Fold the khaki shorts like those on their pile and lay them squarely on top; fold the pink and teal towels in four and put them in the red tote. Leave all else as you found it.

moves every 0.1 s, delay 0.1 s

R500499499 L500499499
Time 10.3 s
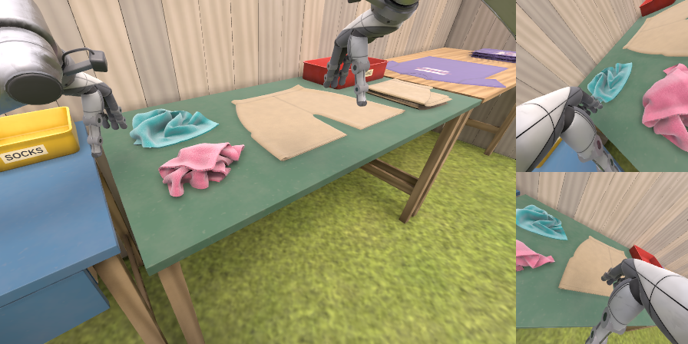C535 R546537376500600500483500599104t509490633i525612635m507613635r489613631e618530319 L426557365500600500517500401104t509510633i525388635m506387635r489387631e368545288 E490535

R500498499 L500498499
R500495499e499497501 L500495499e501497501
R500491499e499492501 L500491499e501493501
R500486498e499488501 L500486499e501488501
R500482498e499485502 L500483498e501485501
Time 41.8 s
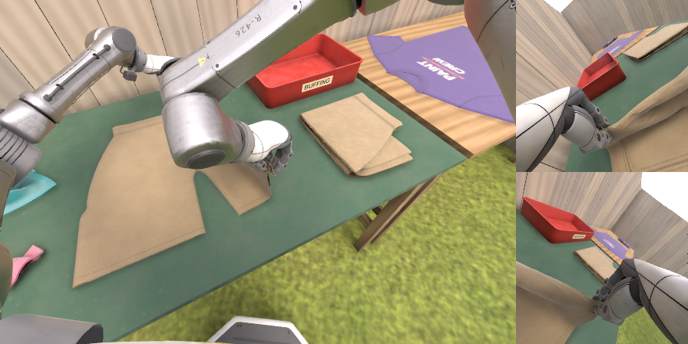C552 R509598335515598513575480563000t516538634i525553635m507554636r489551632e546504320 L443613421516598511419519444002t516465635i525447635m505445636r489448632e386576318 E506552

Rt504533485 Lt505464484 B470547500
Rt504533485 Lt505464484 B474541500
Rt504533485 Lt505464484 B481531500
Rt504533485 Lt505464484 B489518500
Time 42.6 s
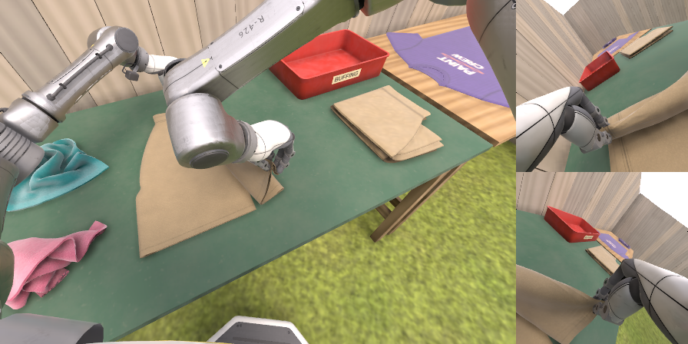C552 R510599336515598512575480563000t516538634i525553635m507554636r489551632e550504321 L444614422516598511419519444002t516465635i525447635m505445636r489448632e389576320 E506552

Rt504533485 Lt505464484
Rt504533485 Lt505464484
Rt504533485 Lt505464484
Rt504533485 Lt505464484
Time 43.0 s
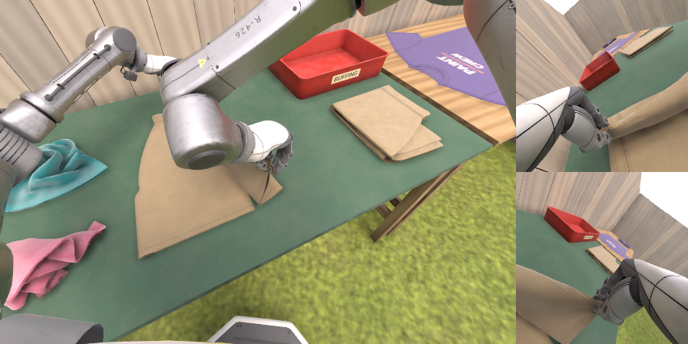C552 R509598336516598513575480563000t516538634i525553635m507554636r489551632e550504322 L444614422516598511419519444002t516465635i525447635m505445636r489448632e390576320 E506552

Rt504533485 Lt505464484
Rt504533485 Lt505464484
Rt504533485 Lt505464484
Rt504533485 Lt505464484
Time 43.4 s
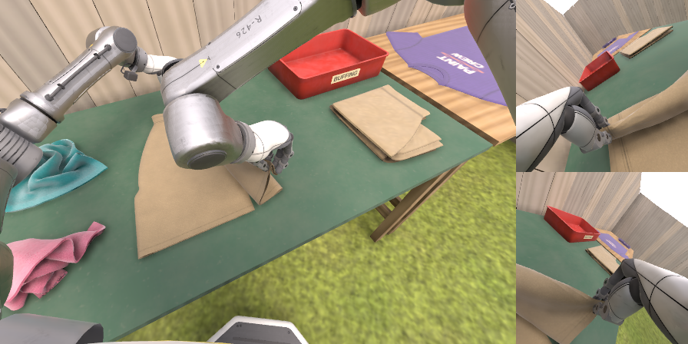C552 R509598336516598513575480563000t516538634i525553635m507554636r489551632e550504322 L444614421516598511419519444002t516465635i525447635m505445636r489448632e390576320 E506552

Rt504533485 L502499499t505464484
Rt504533485 L503499500t505464484 B499501500
Rt504533485 L504498500t505464484 B498503500
Rt504533485 L505498500t505464484 B497504500
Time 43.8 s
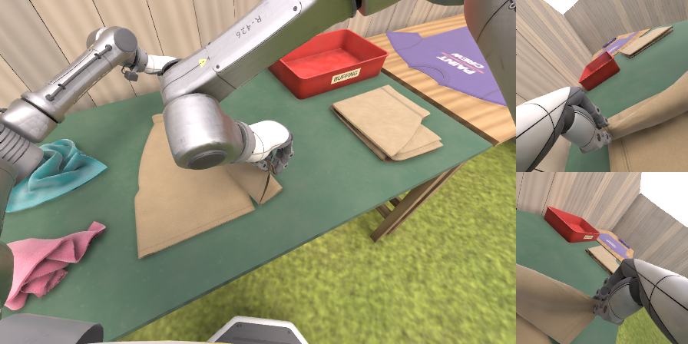C552 R509598336515598513575480563000t516538634i525553635m507554636r489551632e549504322 L444614422516598511419519444002t516465635i525447635m505445636r489448632e390576320 E506552

Rt504533485 L505498501t505464484 B497505500
Rt504533485 L507499502t505464484 B496506500
Rt504533485 L509498503t505464484 B496508500
Rt504533485 L509499503t505464484 B495509500
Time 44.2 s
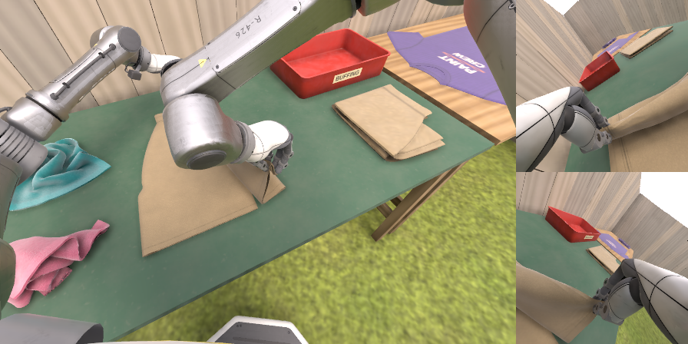C552 R509598336516598513575480563000t516538634i525553635m507554636r489551632e549504321 L447614423516598510419519444002t516465635i525447635m505445636r489448632e392576322 E506552

Rt504533485 L510498504t505464484 B494509500
Rt504533485 L512498504t505464484 B493510500
Rt504533485 L514497504t505464484 B493511500
Rt504533485 L513499504t505464484 B493512500
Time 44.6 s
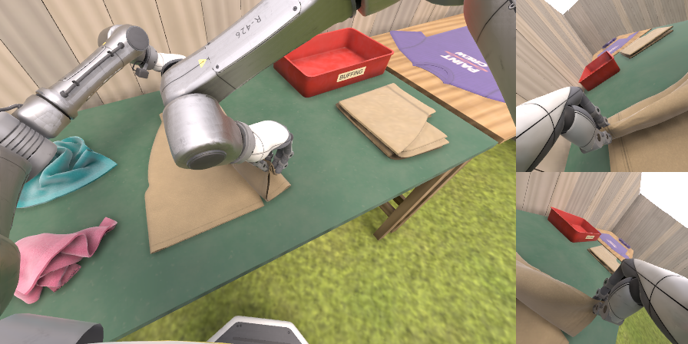C552 R509598336516598513575480563000t516538634i525553635m507554636r489551632e549504321 L451613425516598511419519444002t516465635i525447635m505445636r489448632e395576324 E506552

Rt504533485 L513500506t505464484 B492513500
Rt504533485 L514498506t505464484 B491513500
Rt504533485 L515497506t505464484 B491513500
Rt504533485 L516498505t505464484 B491514500
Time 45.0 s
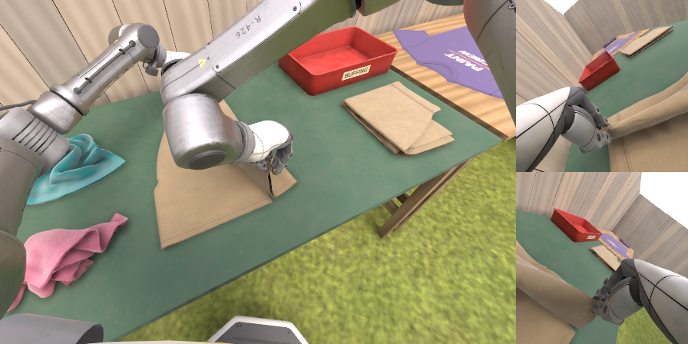C552 R509598336516598513575480563000t516538634i525553635m507554636r489551632e550504322 L457614428516598510419519444002t516465635i525447635m505445636r489448632e401576328 E506552

Rt504533485 L517498506t505464484 B491515500
Rt504533485 L516499507t505464484 B491515500
Rt504533485 L515499507t505464484 B491514500
Rt504533485 L516498506t505464484 B491514500
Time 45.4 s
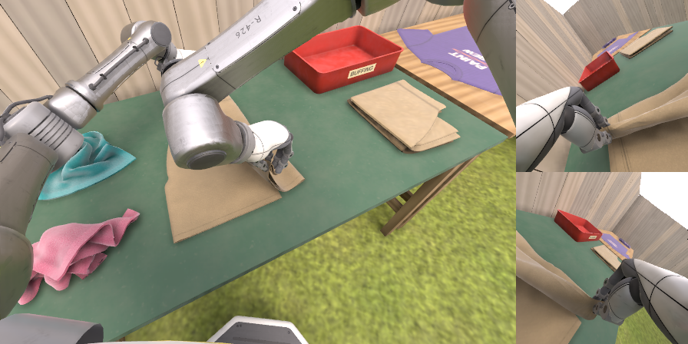C552 R509598336516598513575480563000t516538634i525553635m507554636r489551632e550504322 L464614431516598510419519444002t516465635i525447635m505445636r489448632e408575331 E506552

Rt504533485 L517498505t505464484 B491515500
Rt504533485 L516498505t505464484 B491515500
Rt504533485 L514498506t505464484 B491514500
Rt504533485 L515498506t505464484 B492513501
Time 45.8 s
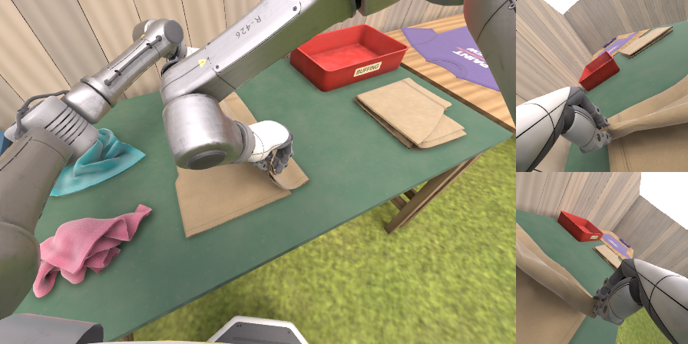C552 R509598336516598513575480563000t516538634i525553635m507554636r489551632e550504322 L470614434516598510419519444002t516465635i525447635m505445636r489448632e414574334 E506552

Rt504533485 L515498505t505464484 B492513500
Rt504533485 L514498505t505464484 B492512500
Rt504533485 L512499504t505464484 B492511500
Rt504533485 L512498503t505464484 B493510500
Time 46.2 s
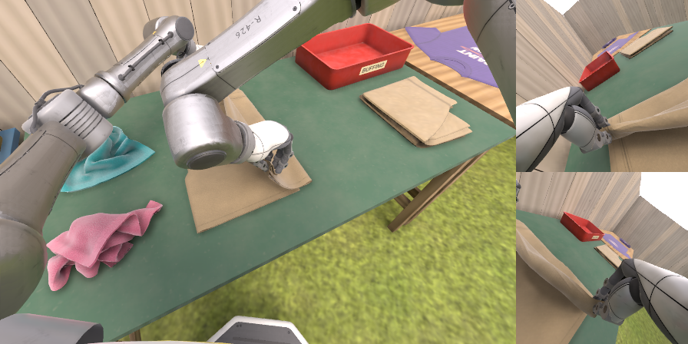C552 R509598336516598513575480563000t516538634i525553635m507554636r489551632e549504321 L475614437516598510419519444002t516465635i525447635m505445636r489448632e419573336 E506552

Rt504533485 L511498503t505464484 B494510500
Rt504533485 L510499503t505464484 B495509500
Rt504533485 L509500503t505464484 B495508500
Rt504533485 L508498502t505464484 B496507500
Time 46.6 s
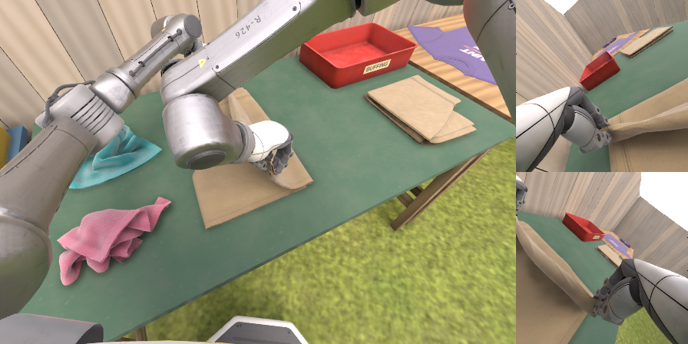C552 R509598336516598513575480563000t516538634i525553635m507554636r489551632e549504321 L479614439516598510419519444002t516465635i525447635m505445636r489448632e425571338 E506552

Rt504533485 L506497500t505464484 B497505500
Rt504533485 L505498500t505464484 B498504500
Rt504533485 L504499500t505464484 B498503500
Rt504533485 L503498499t505464484
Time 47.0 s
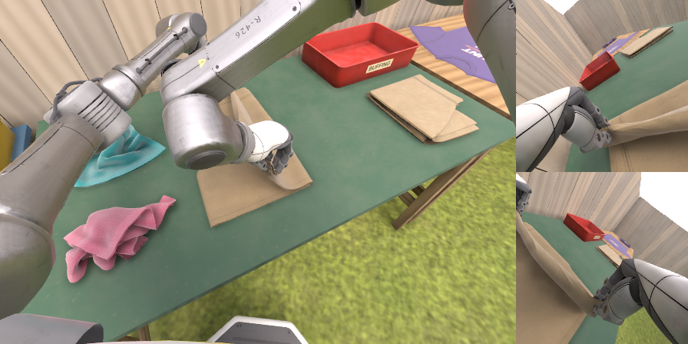C552 R509598336516598513575480563000t516538634i525553635m507554636r489551632e549504322 L481614440516598510419519444002t516465635i525447635m505445636r489448632e428570339 E506552

Rt504533485 Lt505464484
Rt504533485 Lt505464484
Rt504533485 L501499498t505464484
Rt504533485 Lt505464484
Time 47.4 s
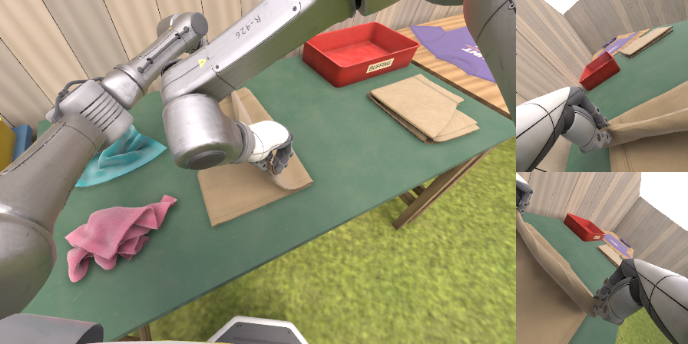C552 R509598336516598513575480563000t516538634i525553635m507554636r489551632e549504322 L482614440516598511419519444002t516465635i525447635m505445636r489448632e428570339 E506552

Rt504533485 Lt505464484
Rt504533485 Lt505464484
Rt504533485 Lt505464484
Rt504533485 Lt505464484
Rt504533485 Lt505464484
Rt504533485 Lt505464484
Rt504533485 Lt505464484
R499501498t504533485 L500499497t505464484
R496503497t504533485 L499500497501500499500t505464484
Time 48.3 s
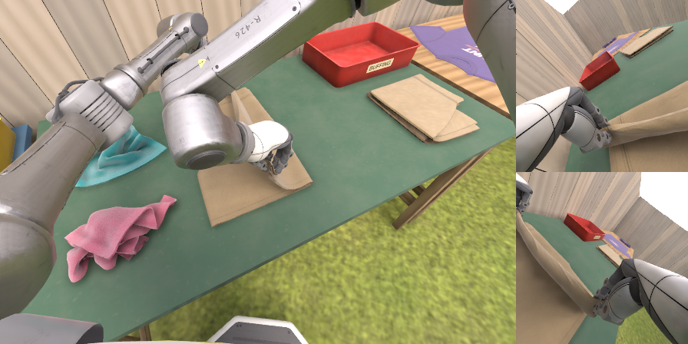C552 R509599335516598513575480563000t516538634i525553635m507554636r489551632e549505322 L481614440516598511419519444002t516465635i525447635m505445636r489448632e427571338 E506552

R493505495501500500500t504533485 L497501497502501497500t505464484
R489507493501500499500t504533485e482504499 L495502496503501496500t505464484
R487511492501500499500t504533485e474500495 L494503495504501495500t505464484
R485513492501500499500t504533485e472503495 L494504495504501494500t505464484
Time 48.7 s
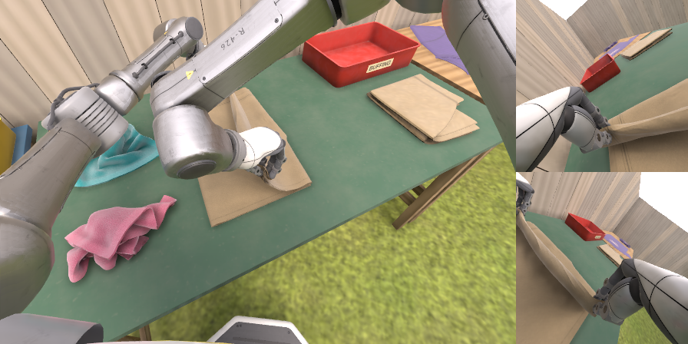C552 R504603333517598514575478563000t516538634i525553635m507554636r489551632e541506321 L479616439523596515420527447002t516465635i525447635m505445636r489448632e423574336 E506552

R486514492502500499500t504533485 L494506495504501494500t505464484
R487515493t504533485 L494506496504501494500t505464484
R488517493501499499500t504533485 L495506497504502494500t504464484
R488517493t504533485 L495506497504502494500t504464484
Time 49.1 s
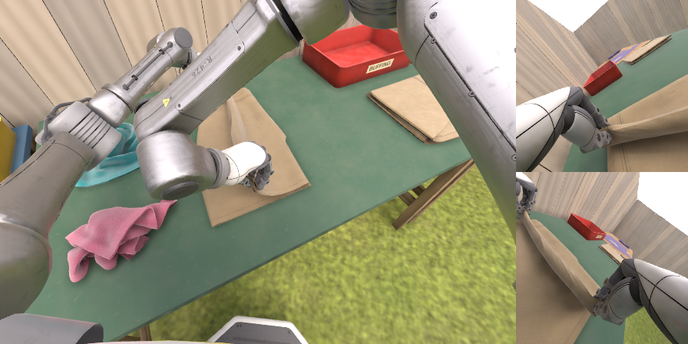C552 R499609331519597515574476563000t516538634i525553635m507554636r489551632e532511320 L477618439530593519421536450002t516465635i525447635m505445636r489448632e419580334 E506552

R489517493501500500500t504533485e487521502 L496507496504501495500t504464484
R490517494501500500500t504533485e489524503 L495507496504501495500t504464484
R491518494501500499500t504533485e491527504 L496507497504501495500t504464484
R492519495t504533485e493531505 L497508497503502495500t504464484
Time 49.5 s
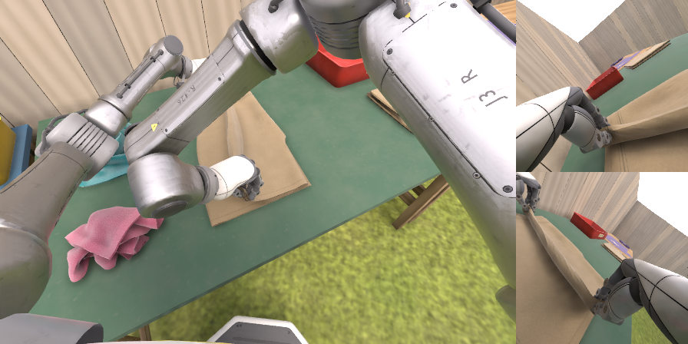C552 R494618329520597517574474562000t516538634i525553635m507554636r489551632e526520321 L475622438539589524424546454002t516464635i525447635m505445636r489448632e418584331 E506552

R493519495501500500500t504533485e497533506 L497508497503502495500t504464484
R494517496t504533485e500533506 L497507497502501496500t504464484
R496513497501499500500t504533485e502527505 L498506497502501497500t504464484
R498509497t504533485e501521503 L500503498502501497500t504464484
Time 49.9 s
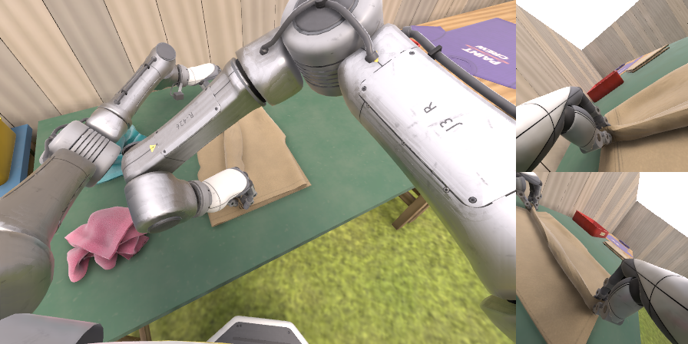C552 R491625328521596517573473562000t516538634i525553635m507554636r489551632e526532323 L474625438544586526426551457002t516464635i525447635m505445636r489448632e418587330 E506552

R499505497501500500500t504533485e501513502 Lt504464484
Rt504533485 Lt504464484
Rt504533485 Lt504464484
Rt504533485 Lt504464484
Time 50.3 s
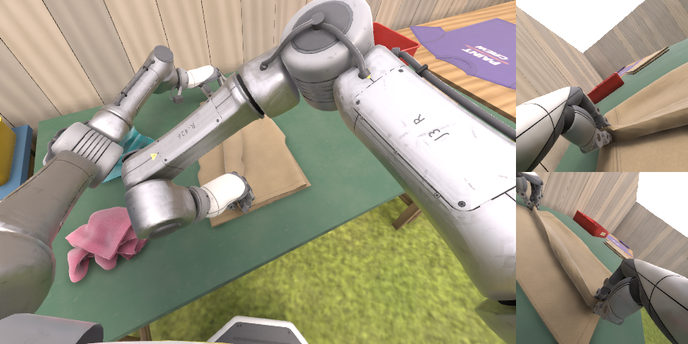C552 R491626328521596518574473562000t516538634i525553635m507554636r489551632e525536324 L474626438545585526426552457002t516464635i525447635m505445636r489448632e419587330 E506552

Rt504533485 Lt504464484
Rt504533485 Lt504465485
R500499498t502525490i497488494m499495496r500506501 L499498497t503472489i497512495m501505496r499495501
R498499497t499503498i500509501m500512500r499521502e501508501 L496497496t500494497i501491501m501489499r499485502
R496498495t496481500i501530501m500524500r500531502e503511502 L495496496t497517500i502470501m501468501r500469500
R496497495t496473501i500533500m500528501r500529499e501510501 L495496496t496526500i501469500m500475500r500469499
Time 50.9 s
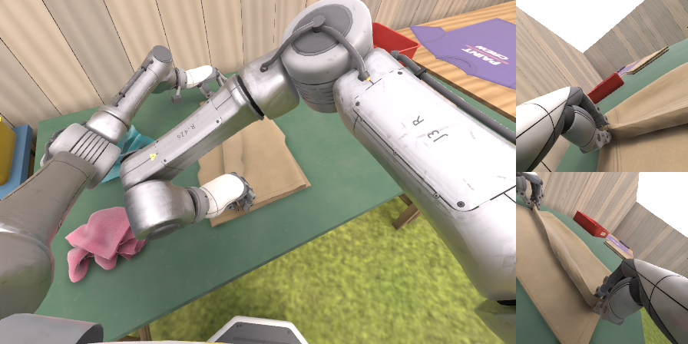C552 R489625327521596518574473562023t515531634i526571637m507571636r488575634e526538324 L473625437545585526426552457026t515469634i526430637m507425637r488427633e417588330 E506552

R497497496t496473501i499526499m500520500e499506500 L496496496t496527500i499475499m500483499
R497497496t498488499m500513499r500509498e497503499 L496496496t498512499i498488498m500491498r500490499
R497497497t500497499i499503499e497502499 L496495496t500502499i499496499m500494499
R497497497 L496495495t500499500
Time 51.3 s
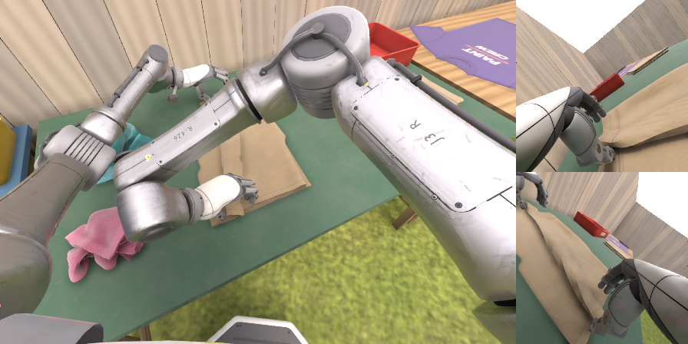C552 R488625326521596518574473562059t512513634i525589635m507588635r489588632e525539324 L471624436545585526426552457060t512488634i525412635m507412635r488411632e415588329 E506552

R498496497499500501500 L497494496
R498495498 L497495496
R499494498498500502500 L496495496t500499500
R498494498 L496494496
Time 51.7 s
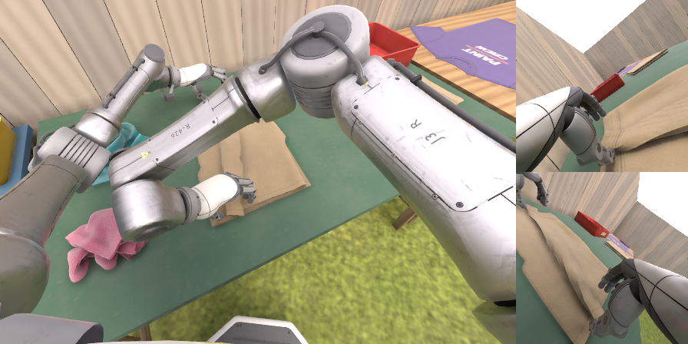C552 R487623325519597516574475562059t512513633i525589635m507589635r489589632e526538324 L469622435545585526426552457059t512487634i525412635m507411635r488411632e412588328 E506552

R498494498499500501500 L497493496
R499494498499500501500e499492499 L497494496
R499493498499500502500e500489499 L497494497
R499492498499500502500 L498493497
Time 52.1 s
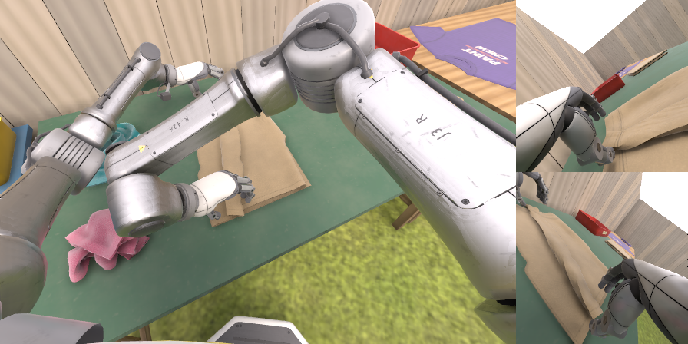C552 R485620325517597515574478563059t512513633i525589635m507589635r489589632e526535324 L467620435545585526426552457059t512487634i525412635m507411635r488411632e410588327 E506552

R500492498498500502500 L498492497
R500491499e503490500 L498492497
R500493499e501489499 L499494497
hold
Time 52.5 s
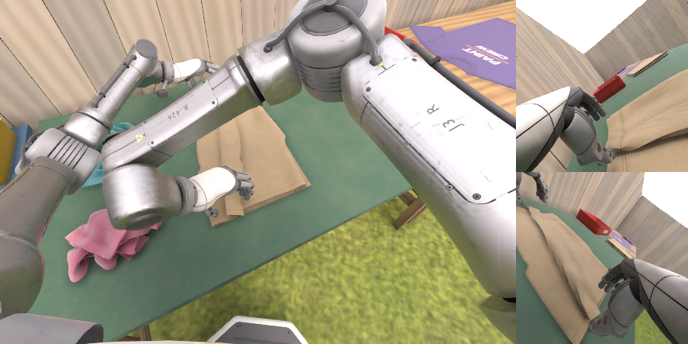C552 R485618324515598513575480563059t512513633i525589635m507589635r489589632e526531323 L466618434545585526426552457059t512487634i525412635m507411635r488411632e408587326 E506552

hold
hold
R502500502499500501500e503497501 L504498494499500502500
R504499505498500502500e506492501 L506497489498500504500
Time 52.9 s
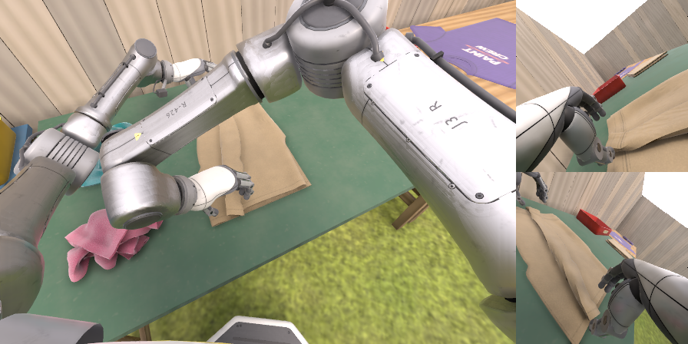C552 R485618325515598512575481564059t512513633i525589635m507589635r489589632e527530323 L466618433544586526426551457059t512487634i525412635m507411635r488411632e408588326 E506552

R505498509497500504500e510490502 L510496483496500507500
R506498511497500505500e515491504 L513497478494500509500
R506499513496501506500e520495506 L516497474493500511500
R507499514495501506500 L516498473493500513500
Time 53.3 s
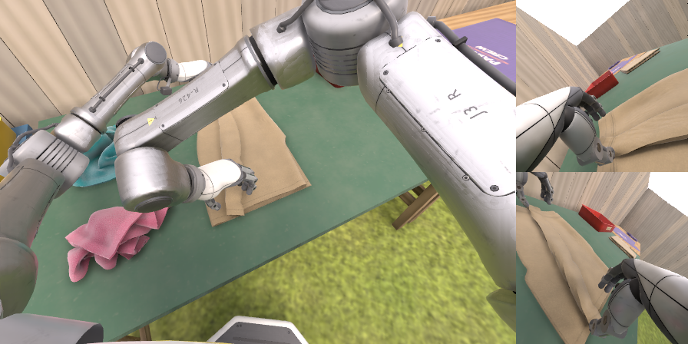C552 R487618330508600506576490564059t512513633i525589635m507589635r489589632e533526325 L471617423531593518419535453059t512487634i525412635m507411635r488411632e402586324 E506552

R506499514495501506500 L516498474492501513500
R505498513495500506500 L515497476492501513500
R503499512495500507500 L514497479492500514500
R503499511495501507500 L513497481492500514500
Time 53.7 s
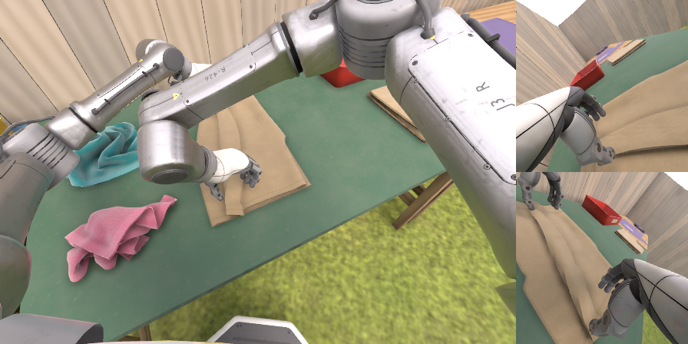C552 R488617336498600499577502564059t512513633i525589635m507589635r489589632e542526327 L476617414511599507414513450059t512487634i525412635m507411635r488411632e401581325 E506552

R502499509495501507500 L512498482492500513500
R502499508495501506500 L511499485492500513500e513484512
R501499507495501506500 L509499487492501513500
R500499506495500507500 L508499490492501513500
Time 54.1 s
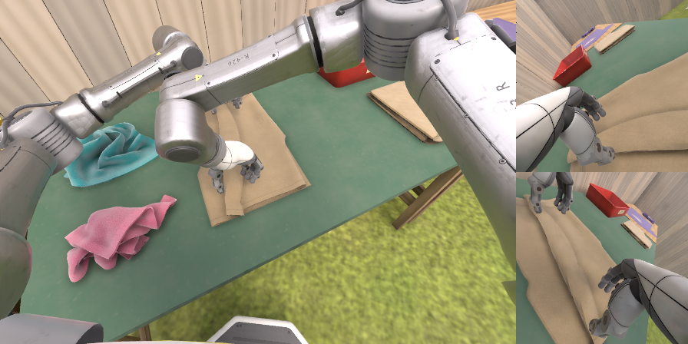C552 R488617339490599492577512562059t512513633i525589635m507589635r489589632e550528329 L479617408495600497414494450059t512487634i525412635m507411635r488411632e405575330 E506552

R500502505496500506500 L506501492494500511500
R499506504497501504500 L504505493496500508500
R497513501 L500513493498500504500
R495520499e496521502 L498519494
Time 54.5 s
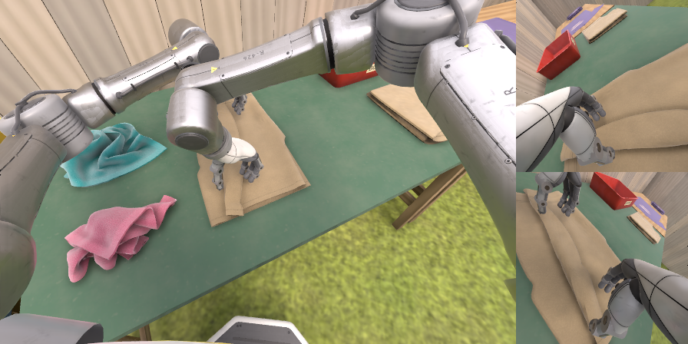C552 R487620341484598487577520561059t512513633i525589635m507589635r489589632e552532330 L479620405483598490415480451059t512487634i525412635m507411635r488411632e409573332 E506552

R496519499e497523502 L497518495
R498513499 L499513497
R499506498 L501506498
hold
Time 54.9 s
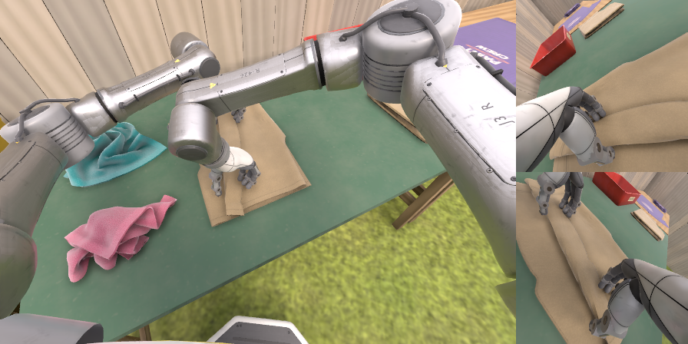C552 R485627340484598487577520561060t512513633i525589635m507589635r489589632e551538330 L479626404483598490415480451059t512487634i525412635m507411635r488411632e409577331 E506552

hold
hold
L500499499
hold
L500499499
L500499499
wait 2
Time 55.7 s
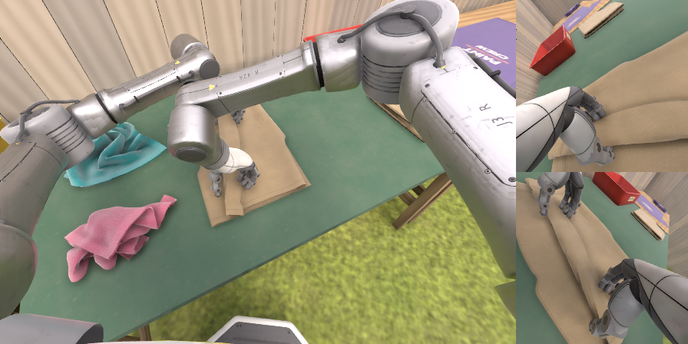C552 R485626340484598488577520561060t512513633i525589635m507589635r489589632e551538330 L478626404483598490415480451059t512487634i525412635m507411635r488411632e409577331 E506552

hold
R500499499 L499499499
R498499499 L497499498
R496499498 L494499498
R494500497 L492499497
R492500497 L490499497
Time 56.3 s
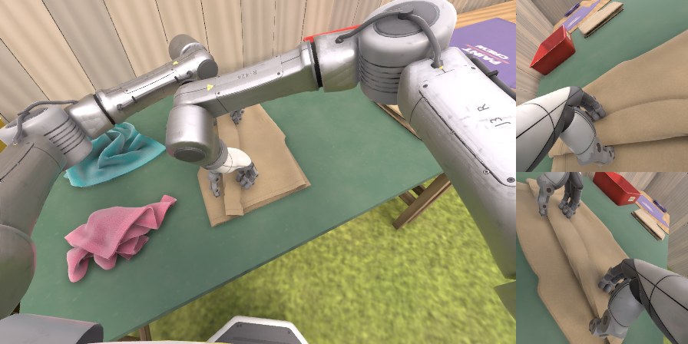C552 R484626340484598488577520561060t512513633i525589635m507589635r489589632e550538330 L476627404483598490415480451059t512487634i525412635m507411635r488411632e407577330 E506552

R491499497 L489498497
R491499497 L489498497
R492499497 L489499496
R492499497 L489500496
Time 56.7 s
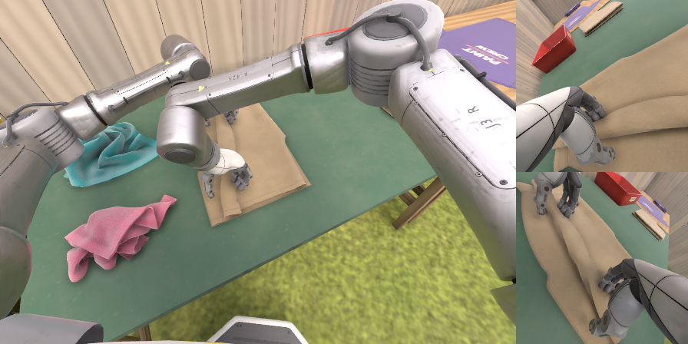C552 R480627340485598488577520561060t512513633i525589635m507589635r489589632e546539329 L472626403483598490415480451059t512487634i525412635m507411635r488411632e403577328 E506552

R491499497 L489499496
R491499497500499500500 L489499497
R491499497i500499501 L489498497
R492499497 L491499497
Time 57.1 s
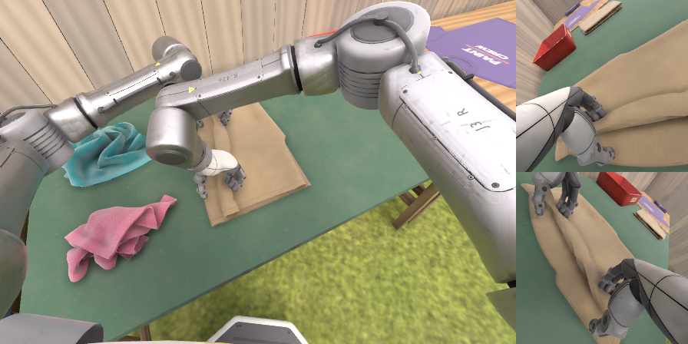C552 R476627339485598487576520561060t512513633i525589635m507589635r489589632e542539329 L467627402483598490415480451059t512487634i525412635m507411635r488411632e399576326 E506552

R494499497 L492499497
R496500498i500499500 L493499497
R497500498 L495499498
hold
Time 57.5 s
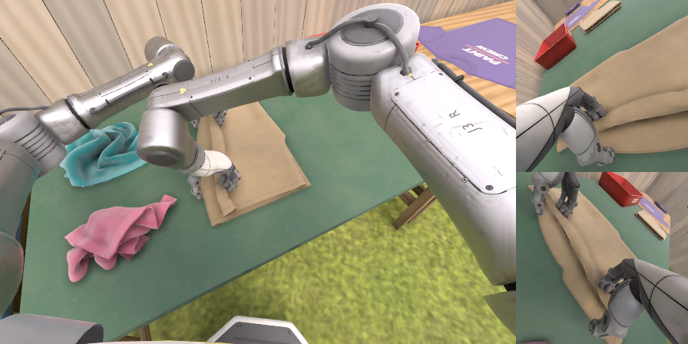C552 R473627338485598487576520562059t512513633i525588636m507589635r489589632e540540328 L463627401483598490415480451059t512487634i525412635m507411635r488411632e397576325 E506552

R500499499 Lm500501500
hold
Ri500499499
hold
R499499498 L499499498m499500500
R497499498 L496499497
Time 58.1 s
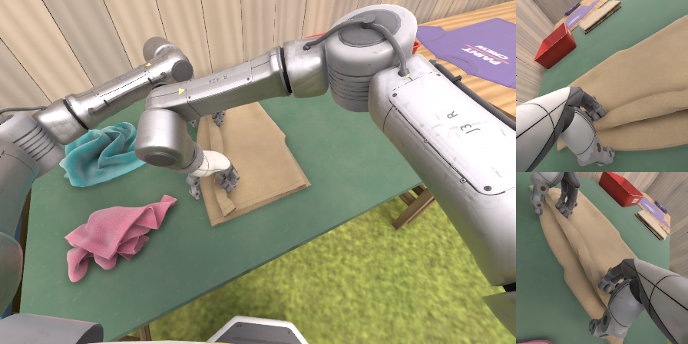C552 R473627338485598487576520562059t512513633i525588635m507589635r489589632e539540328 L463627401483598490415480451059t512487634i525412635m507412635r488411632e397576325 E506552

R495499498 L493499497
R493499497i500501500 L491499497
R491500497 L488499497
R490500496 L486499496
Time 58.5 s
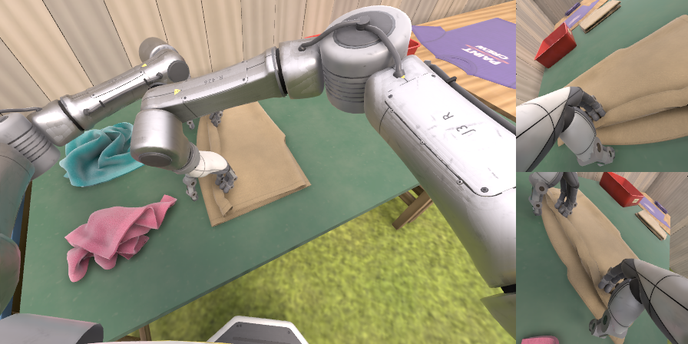C552 R470627338485598487576520561059t512513633i525588635m507589635r489589632e536540328 L459627400483598490415480451059t512487634i525412635m506411635r488411632e394576323 E506552

R489499496i500500501 L486499496m500501500
R489499497i500499501 L486499496499499500500
R490500497 L486499496
R490500497m499499501 L486499496
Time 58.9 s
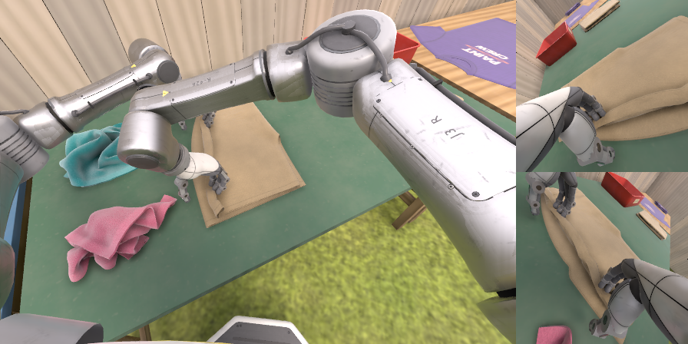C552 R465627337485598487576520561060t512513633i525589636m507589635r489589632e532541326 L453627399483598490415480451059t512487634i525412635m506411635r488411632e390576321 E506552

R489500496500501501500 L486499496
R489500496m500499500 L485499496
R490500497i500498500 L486499496m500502500
R490499497 L487499496e494495497
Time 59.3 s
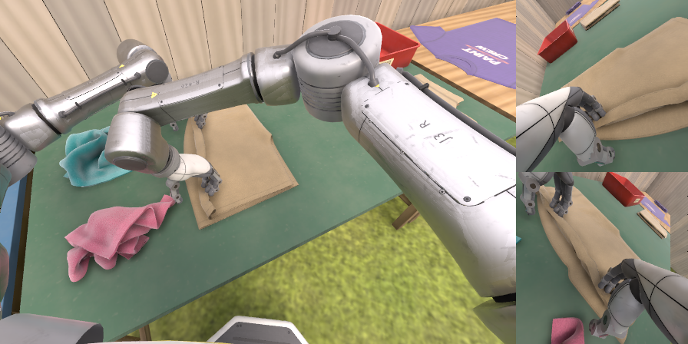C552 R460627336484598487577520561059t512513633i525589636m507589635r489589632e528542325 L446627398483598489415480451059t512487634i525412635m506411635r488411632e387575318 E506552

R492496497 L489496497
R494492497i500499499 L492492498m500501500
R496489498 L494488498
R497486499 L496485499
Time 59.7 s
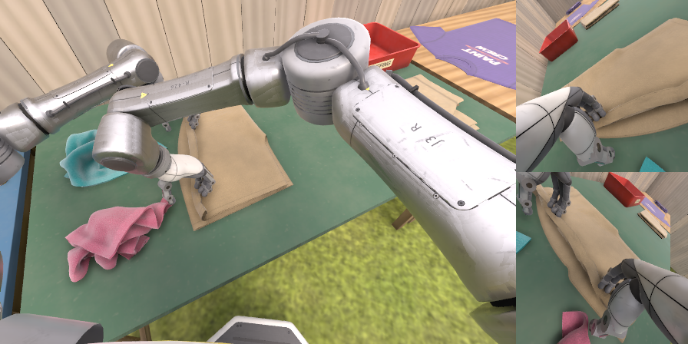C552 R457625335484598487577520561058t512513633i525587635m507588635r489589632e526541324 L443625397483598489415480451058t512487634i525412635m506413635r488411632e384572317 E506552

R498485499i500501500 L497484499m500499500
R499485499 L497485499
R499486498 L497486499
R499488498 L497488499
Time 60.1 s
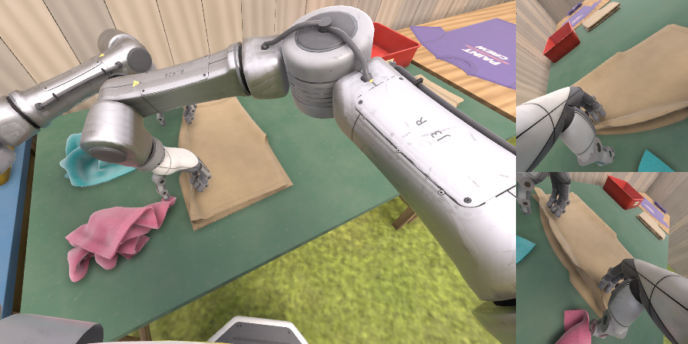C552 R456619335484598488577520561059t512513633i525588635m507588635r489589632e525537324 L441619397483598490415480451059t513487634i525412635m506412635r488411632e383569317 E506552

R499491499 L498491499
R500493499 L499493499
hold
hold
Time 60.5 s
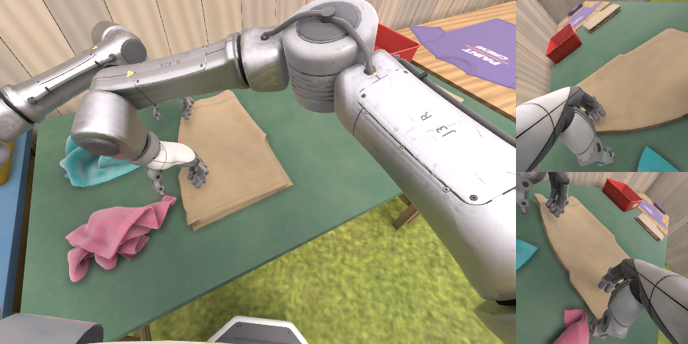C552 R456616335484598487577520561059t512513633i525588635m507588635r489589632e525536323 L440616397483598489415480451059t513487634i525412635m506412635r488411632e382568317 E506552

hold
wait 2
L502498499
hold
hold
